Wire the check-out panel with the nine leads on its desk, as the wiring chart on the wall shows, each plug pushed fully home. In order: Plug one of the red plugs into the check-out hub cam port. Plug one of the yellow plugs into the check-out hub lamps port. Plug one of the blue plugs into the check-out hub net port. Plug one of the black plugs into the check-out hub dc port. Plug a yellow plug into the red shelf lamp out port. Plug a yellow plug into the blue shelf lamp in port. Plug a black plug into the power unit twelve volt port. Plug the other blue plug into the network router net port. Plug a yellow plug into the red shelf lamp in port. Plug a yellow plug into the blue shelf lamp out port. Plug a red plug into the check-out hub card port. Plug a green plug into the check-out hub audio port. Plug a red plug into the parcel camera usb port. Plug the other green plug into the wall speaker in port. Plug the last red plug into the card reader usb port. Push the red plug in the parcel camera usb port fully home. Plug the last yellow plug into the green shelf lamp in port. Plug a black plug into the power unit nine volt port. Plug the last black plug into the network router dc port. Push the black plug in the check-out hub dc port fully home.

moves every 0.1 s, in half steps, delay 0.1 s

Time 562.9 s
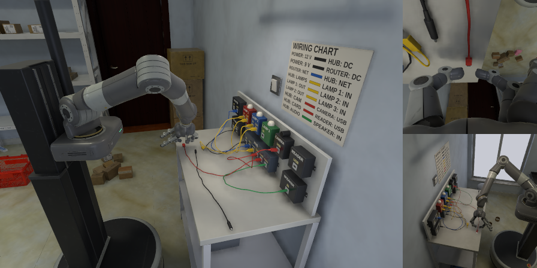C526 R473657540487587548402495483022t500476658i530624657m500521660r470625657e463536430

R502536500
R500526498
R498520498
R500514500
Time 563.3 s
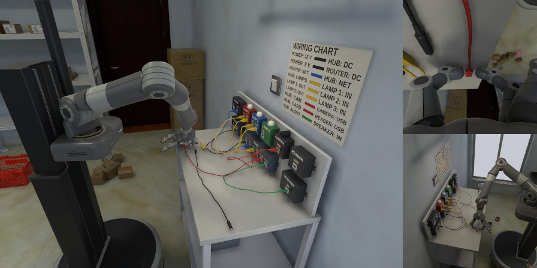C526 R473665540487587548402495482022t500476658i530624657m500521660r470625657e466541432

R500510500t500500501
hold
hold
Rt500503502m500495500
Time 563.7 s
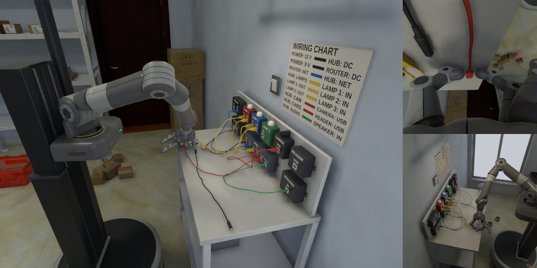C526 R474665540488587549402496482021t500477656i530624657m500521660r470625657e466541433

hold
hold
Rt500503501m500495500
Rm500495500
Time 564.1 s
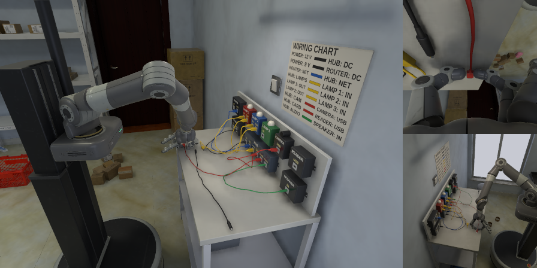C526 R474665540488587549402497482014t500479656i530624657m500517660r470625657e466541433

hold
Rt500503501m500495500
Rt500501500i500499501m500496498r500499501
Rt500507497i500496504m500487492r500493506
Rt500512493i500493506m500479486
R496504498t500513493i500492506m500478485r500492506
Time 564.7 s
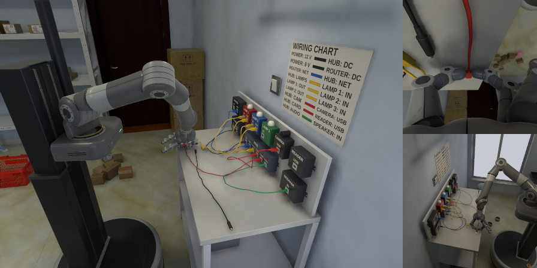C526 R474665540488587548402497482010t500480656i530624658m500513660r470623658e466541433

R496494498t500515493i500492506m500476485r500492506
R496482498i500492506r500492506
R498470500t500514493i500492505m500479487r500492505
R500460500t500510494i500492505m500484490r500492505
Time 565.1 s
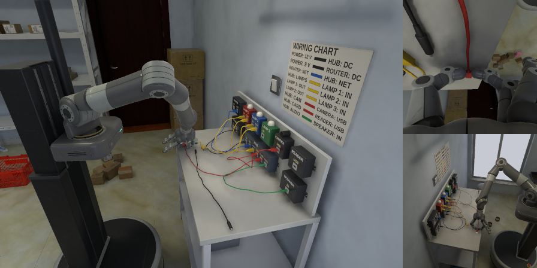C526 R474664540487587548402496482009t500480657i530615664m500513660r470614665e466540432

R500452500t500507496i500492505m500489494r500492505
R500454500i500492505r500492505
R500466500i500492505r500492505
R500480500i500491504r500493504
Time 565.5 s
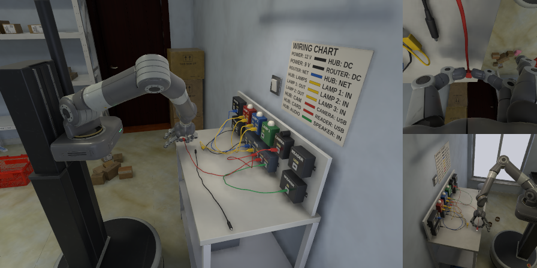C526 R473654539487587548402496482009t500480658i530604672m500513660r470604672e462535429

R500492500
Ri500495502r500498501
hold
hold
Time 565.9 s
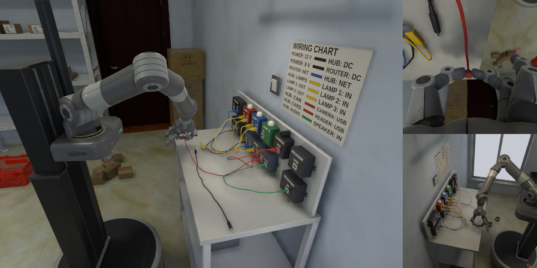C526 R474651539487587548402495482009t500480658i530594676m500513660r470597676e461534428

Ri500513493r500513493
Ri500514492r500514492
Ri500514492r500514491
Ri500514491r500511492
Ri500513491r500511491
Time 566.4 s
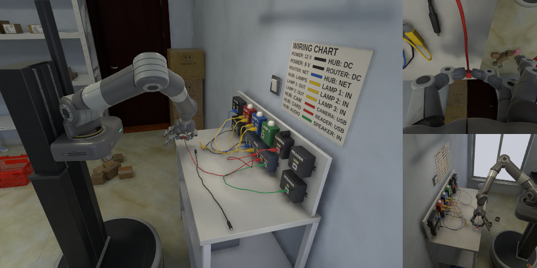C526 R474651539487587548402495482009t500480658i530607669m500513660r470610669e462534428

Ri500511492r500512490
Ri500508494r500510492
Ri500506496
hold
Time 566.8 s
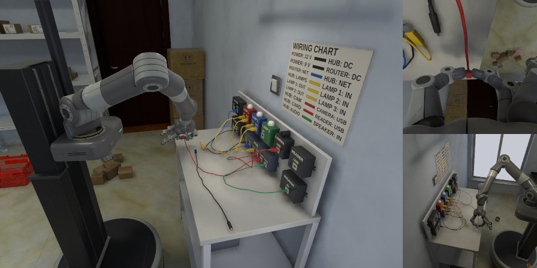C526 R474651539487587548402495482009t500480658i530621660m500513660r470624658e462534428

hold
R509496489500504500500
R519492476500510498500
R531488458500516498500
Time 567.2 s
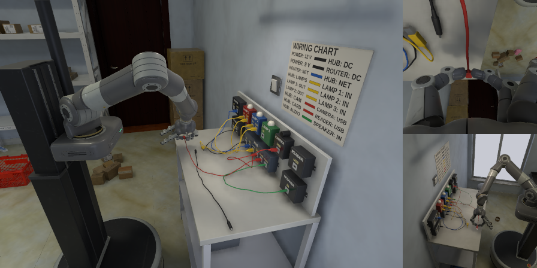C526 R475651538488587549401496484009t500480658i530625657m500513660r470626655e461534428

R544484444500522498500
R554480431500526498500
R561478422500530498500
R563478420502530498500
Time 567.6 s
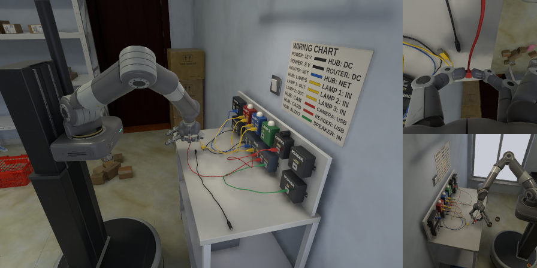C526 R485647525499587549400497502009t500480658i530624657m500513660r470626655e454529420

R563480422500530498500
R563480422498530498500
R561478420498532498500
R563478420500532498500
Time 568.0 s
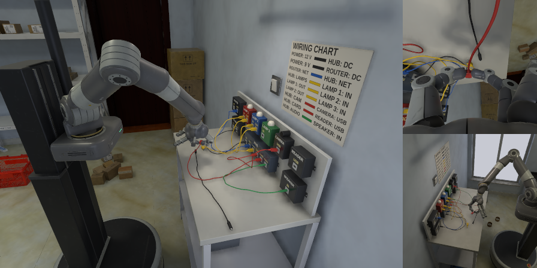C526 R500642507511587548403498525009t500480658i530624657m500513660r470626655e445524411

R561478420500530498500
R563478422498530498500
R563478422498530498500
R561478422498530498500
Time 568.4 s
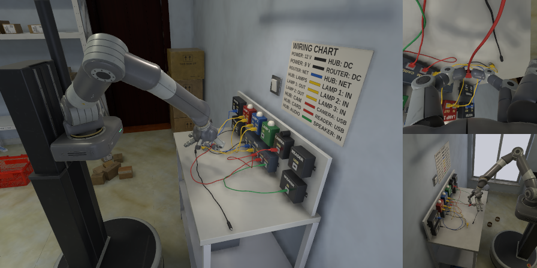C526 R514637489523587544412500547009t500480658i530624657m500513660r470626655e438520406

R561478420498532498500
R563478422498532496500
R563478424498530496500
R563478422498530498500
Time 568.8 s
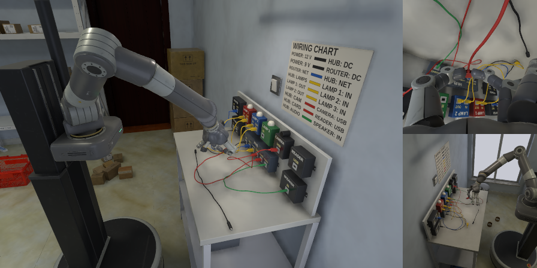C526 R528633472534587536426501567009t500480658i530624657m500513660r470626655e434517405

R561480420498532498500
R563478422498532498500
R563478422498530498500
R561478422498530498500
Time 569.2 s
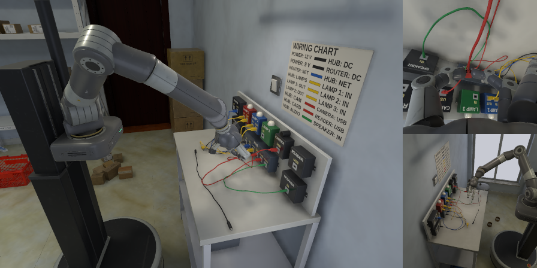C526 R542628454542587526444502582009t500480658i530624657m500513660r470626655e434516406

R561476422498532496500
R563476422496532498500
R563478424496530498500
R562480426496530498500
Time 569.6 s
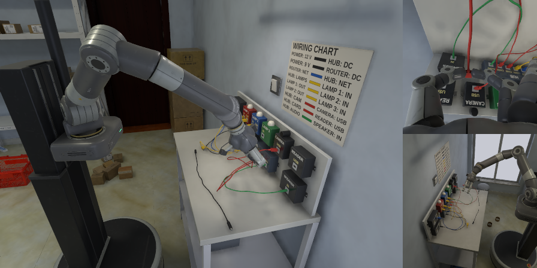C526 R556623436547587514464504593009t500480658i530624657m500513660r470626655e437516409

R560484432496526498500
R557494459498518498500
R555508485498510498500
R542510501
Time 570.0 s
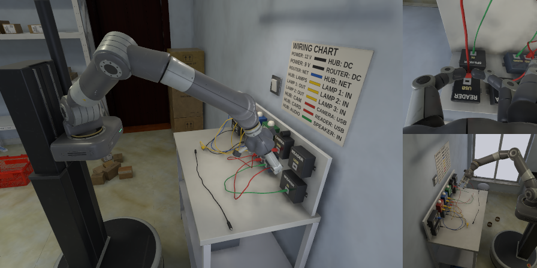C526 R569621424549587505480505598009t500480658i530624657m500513660r470626655e443520413

R527508505
R515504504
R506504503500500500500
hold
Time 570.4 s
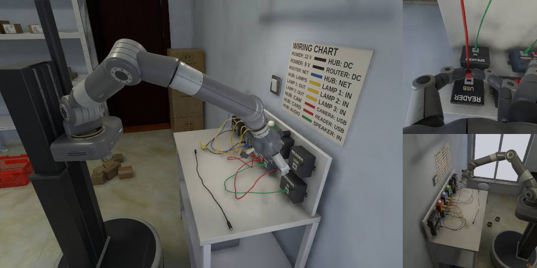C526 R574622424549587504481506598009t500480658i530624657m500513660r470626655e449524415

R500500500
hold
hold
R508498503
R515496504502498500500
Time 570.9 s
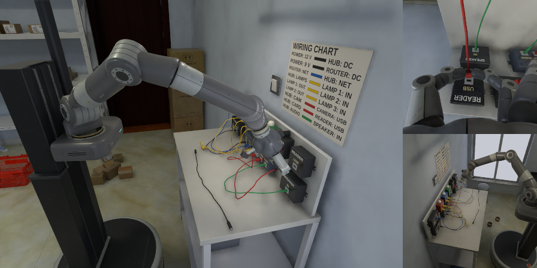C526 R575622425549587504481506598009t500480658i530624657m500513660r470626655e449525415

R517496506
R515498504
R515500504
R513504505
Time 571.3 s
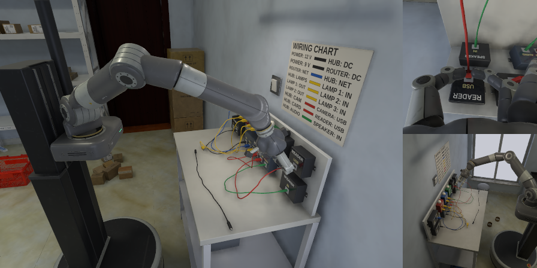C526 R578622426549587506480505598009t500480658i530624657m500513660r470626655e451527416

R513504505
R510500503
R508498503
hold
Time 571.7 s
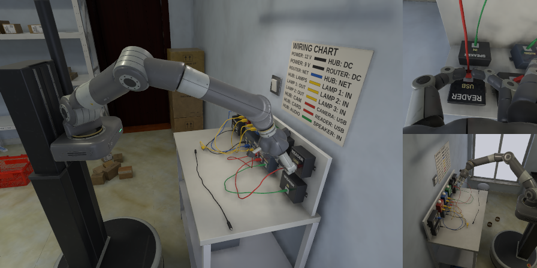C526 R580622426549587506481505598009t500480658i530624657m500513660r470626655e453529417

hold
hold
R502500500503498488500e485498478
R502502500505498477500
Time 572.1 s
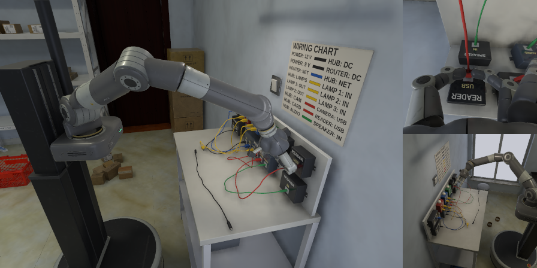C526 R580622426550586506480505598009t500480658i530624657m500513660r470626655e453530417

R502500500505498473500
R502500502505498473500
R502502502507498473500
R502502502507498473500
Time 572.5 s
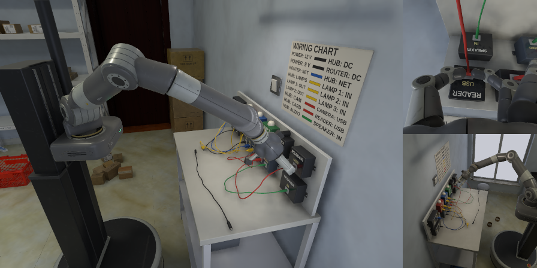C526 R581622426566574510480505598009t500480658i530624657m500513660r470626655e448527411

R502502502505498473500
R504502503505498475500
R507502505504498485500
R511502505
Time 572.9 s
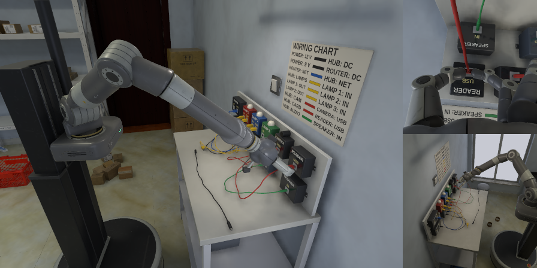C526 R581622426578561513480504598009t500480658i530624657m500513660r470626655e446525410

R515502506i500502498
R517502508
R519502510
R519502508
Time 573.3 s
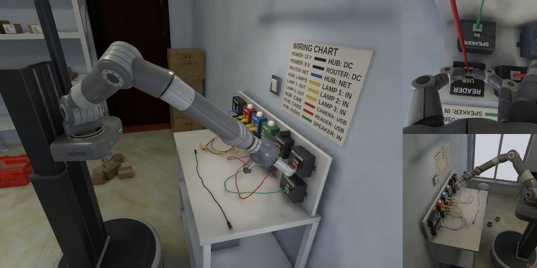C526 R582622427579560514480504598010t500480657i530626656m500513660r470626655e446526410

R513502506
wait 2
R508502503
R502502502
R498502500
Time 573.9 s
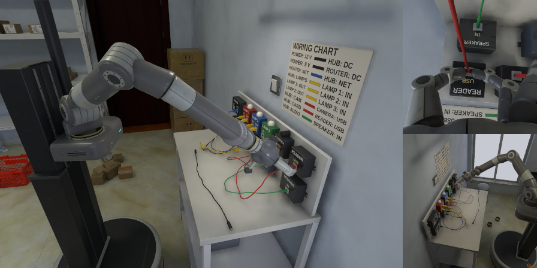C526 R583622427579560514480504598010t500480657i530626655m500513660r470626655e447526410

R496502498
hold
hold
hold
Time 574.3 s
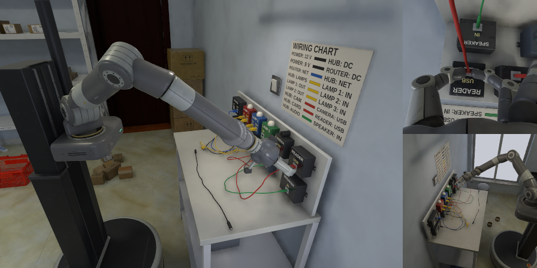C526 R582622427579560514480504598009t500480658i530626655m500513660r470626655e446526410

hold
hold
Rt500504498m500494497
Rt500499500m500499500
Rt500498500m500502500
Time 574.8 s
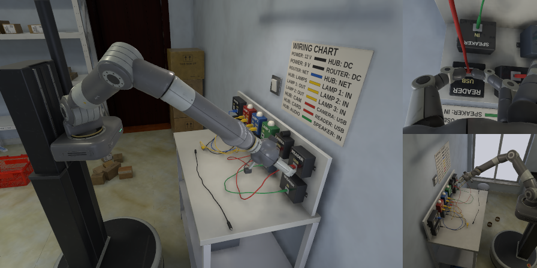C526 R582623427579560514480504598009t500480658i530626655m500513660r470626655e446526410

Rt500497500m500503500
R502500500t500495500m500505500
Rm500508500
Rt500498500i500499501r500499501
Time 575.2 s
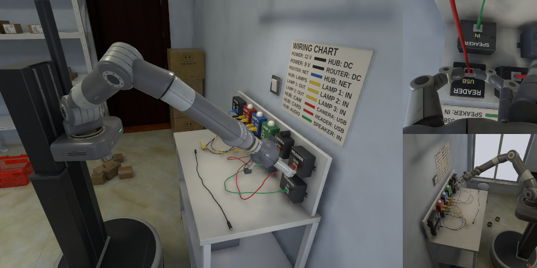C526 R582623426579560514480504598016t500477658i530626655m500516660r470626655e446526410

Rm500504500
Rt500501500
Ri500499501r500499501
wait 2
R496494498
R490484497
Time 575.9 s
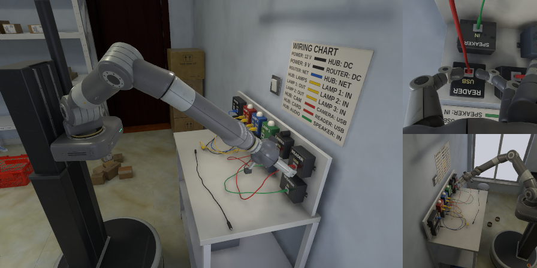C526 R582623426579560514480504598022t500476658i530625657m500521660r470625657e446526410

R486478498500500504500
R486478500499498510500
R487476495500496518500
R485472494501496526500
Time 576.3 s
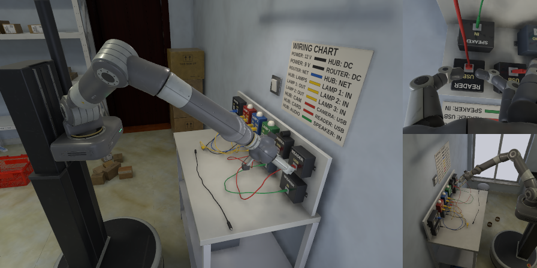C526 R580619426577563514479504598022t500476658i530625657m500521660r470625657e443524407

R485472492502494530500
R485472496504494530500
R486476498503494528500
R488480497503496522500
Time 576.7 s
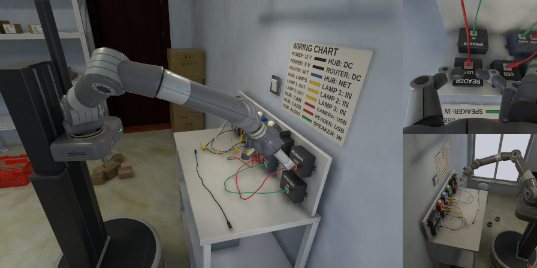C526 R576613425562577517475498597022t500476658i530625657m500521660r470625657e440529401

R492486499502496516500
R496492500501498512500
R498496500501500508500
hold
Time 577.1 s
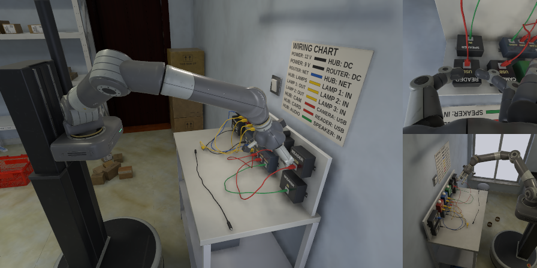C526 R574610424551584520473493596022t500476658i530625657m500521660r470625657e443530402

R500498498500500502500
hold
hold
hold
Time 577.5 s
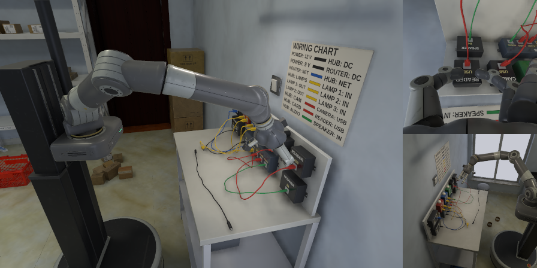C526 R574610424550584520473493596022t500476658i530625657m500521660r470625657e443530403

hold
R487500506
R473498513e479484491
R459496525
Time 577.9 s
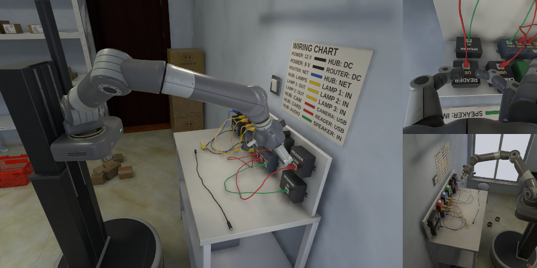C526 R572610425549585520473493596022t500476658i530625657m500521660r470625657e442529403

R450496538
R451494562
R462494583
R479496589
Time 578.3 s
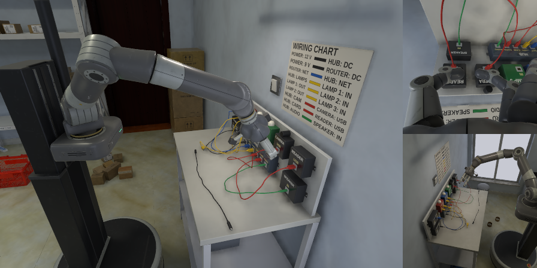C526 R562608436550584520473493596022t500476658i530625657m500521660r470625657e436521403

R496496585
R514498567
R528504545
R527508523
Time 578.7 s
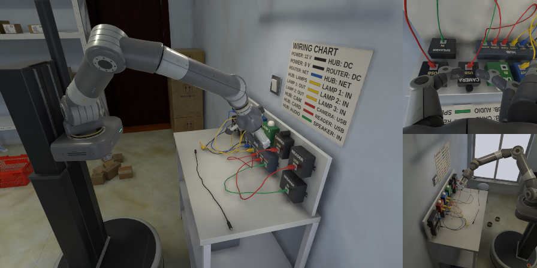C526 R562608453550584520473493596022t500476658i530625657m500521660r470625657e438515412

R521506509
R510504503
R506502499
hold
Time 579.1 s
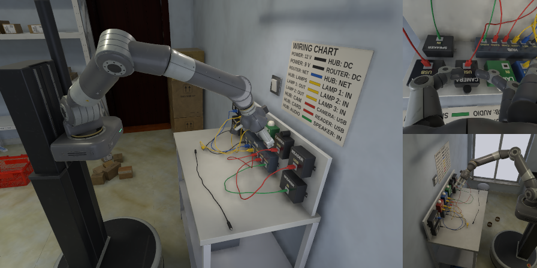C526 R566610455549585520473493596022t500476658i530625657m500521660r470625657e443518414

hold
hold
R504504502500500496500t500499500m500501500
R506510501501502490500
R508516503504504483500
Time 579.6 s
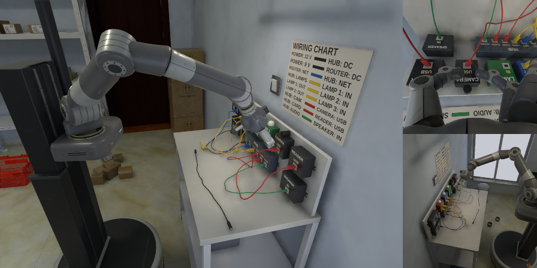C526 R567610455550584520473493596022t500476658i530625657m500522660r470625657e443518414

R512518503503504477500
R517524504505506473500
R517526508507506471500
R513524506505504475500
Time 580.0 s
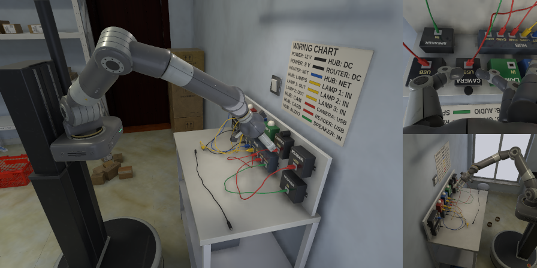C526 R570614455563575520476494597024t500475658i530625657m500522660r470625657e443517416

R509518505504504479500
R508516501504504485500e523476586
R510516501501502490500e521492560
R510520499e518504536
